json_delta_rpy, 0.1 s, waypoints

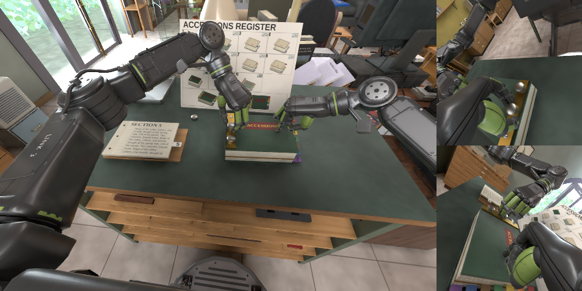R 497 -130 68, 7 35 -93, 19 92 36, 0, tips 21 44 80, 17 50 125, 6 44 75, -10 40 66, -20 34 61. L 489 19 84, 0 -1 -100, 65 76 -1, 27, tips 15 -26 124, 24 -68 125, 6 -68 126, -10 -40 66, -22 -39 59. Base. Head 7 49. Camera 98 9 430, 65 8 -75, 12 -99 0

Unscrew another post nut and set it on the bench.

{"right": {"position": {"x": -0.5, "y": -0.9, "z": -11.9}, "rotation": {"roll": -1.0, "pitch": 0.5, "yaw": 0.1}, "thumb": {"thumb_x": 0.0, "thumb_y": -0.2, "thumb_z": -0.3}, "index": {"index_x": 0.5, "index_y": -1.4, "index_z": -0.6}, "middle": {"middle_x": -0.1, "middle_y": -0.5, "middle_z": -0.6}, "ring": {"ring_x": 0.2, "ring_y": 0.2, "ring_z": 0.5}, "little": {"little_x": 0.2, "little_y": -0.1, "little_z": -0.1}}, "left": {"position": {"x": 0.9, "y": 0.0, "z": -0.9}, "rotation": {"roll": 0.3, "pitch": 0.3, "yaw": 0.8}, "grip": 0.19, "thumb": {"thumb_x": 0.0, "thumb_y": -4.0, "thumb_z": 0.0}, "index": {"index_x": 0.0, "index_y": 4.0, "index_z": 0.0}, "middle": {"middle_x": 0.0, "middle_y": 5.0, "middle_z": 0.0}, "ring": {"ring_x": 0.0, "ring_y": 0.0, "ring_z": 0.1}, "little": {"little_x": 0.4, "little_y": -0.6, "little_z": -0.2}}, "base": {"forward": 0.2, "left": -0.7, "turn_left": 0.0}, "head": {"pan": -0.2, "tilt": -0.1}}
